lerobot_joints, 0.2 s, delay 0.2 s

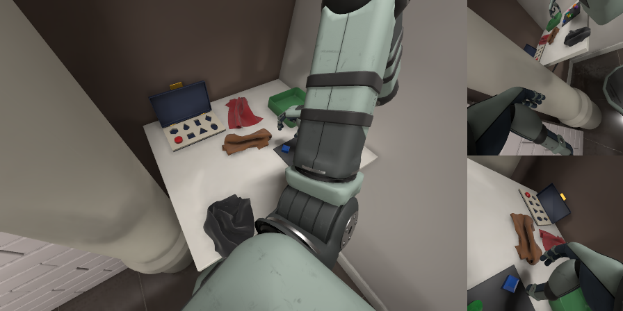R joints 154 25 -87 125 -66 -14 -64, 265 -492 101, 1 0 -100, 100 7 1, 46, tips 12 10 105, 20 68 105, 5 69 105, -9 34 55. L joints 102 106 121 137 83 -41 -100, 270 328 165, 1 0 -100, -58 82 -1, 81, tips 13 10 103, 18 -89 104, 3 -90 105, -11 -90 102. Torso joints 667. Base. Head -46 54. Camera 102 -52 551, 41 -42 -81, -72 -70 0
{"right_j1.pos": 154.0, "right_j2.pos": 24.5, "right_j3.pos": -87.1, "right_j4.pos": 124.6, "right_j5.pos": -65.9, "right_j6.pos": -13.9, "right_j7.pos": -63.8, "right_grip.pos": 58, "right_thumb_x.pos": 12.4, "right_thumb_y.pos": 9.9, "right_thumb_z.pos": 104.9, "right_index_x.pos": 20.3, "right_index_y.pos": 68.5, "right_index_z.pos": 105.5, "right_middle_x.pos": 5.4, "right_middle_y.pos": 69.3, "right_middle_z.pos": 105.3, "right_ring_x.pos": -8.5, "right_ring_y.pos": 33.6, "right_ring_z.pos": 55.1, "left_j1.pos": 102.5, "left_j2.pos": 106.3, "left_j3.pos": 121.1, "left_j4.pos": 136.5, "left_j5.pos": 82.9, "left_j6.pos": -41.5, "left_j7.pos": -99.6, "left_grip.pos": 100, "left_thumb_x.pos": 12.6, "left_thumb_y.pos": 10.3, "left_thumb_z.pos": 103.3, "left_index_x.pos": 17.7, "left_index_y.pos": -89.0, "left_index_z.pos": 104.3, "left_middle_x.pos": 3.4, "left_middle_y.pos": -89.5, "left_middle_z.pos": 105.3, "left_ring_x.pos": -10.5, "left_ring_y.pos": -90.1, "left_ring_z.pos": 102.1, "t1.pos": 667.3, "forward.pos": 0.0, "left.pos": 0.0, "turn_left.pos": 0.0, "pan.pos": -45.7, "tilt.pos": 54.3}

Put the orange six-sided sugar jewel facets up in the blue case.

{"right_j1.pos": 157.7, "right_j2.pos": 34.5, "right_j3.pos": -98.8, "right_j4.pos": 116.0, "right_j5.pos": -70.5, "right_j6.pos": -17.5, "right_j7.pos": -64.6, "right_grip.pos": 58, "right_thumb_x.pos": 12.5, "right_thumb_y.pos": 10.2, "right_thumb_z.pos": 105.0, "right_index_x.pos": 20.3, "right_index_y.pos": 67.9, "right_index_z.pos": 105.5, "right_middle_x.pos": 5.4, "right_middle_y.pos": 69.5, "right_middle_z.pos": 105.4, "right_ring_x.pos": -8.5, "right_ring_y.pos": 33.6, "right_ring_z.pos": 55.1, "left_j1.pos": 102.5, "left_j2.pos": 106.2, "left_j3.pos": 121.2, "left_j4.pos": 136.5, "left_j5.pos": 83.0, "left_j6.pos": -41.5, "left_j7.pos": -99.5, "left_grip.pos": 100, "left_thumb_x.pos": 12.6, "left_thumb_y.pos": 10.3, "left_thumb_z.pos": 103.3, "left_index_x.pos": 17.7, "left_index_y.pos": -89.0, "left_index_z.pos": 104.3, "left_middle_x.pos": 3.4, "left_middle_y.pos": -89.5, "left_middle_z.pos": 105.3, "left_ring_x.pos": -10.5, "left_ring_y.pos": -90.1, "left_ring_z.pos": 102.1, "t1.pos": 666.8, "forward.pos": -0.2, "left.pos": -0.1, "turn_left.pos": 0.0, "pan.pos": -45.7, "tilt.pos": 54.3}
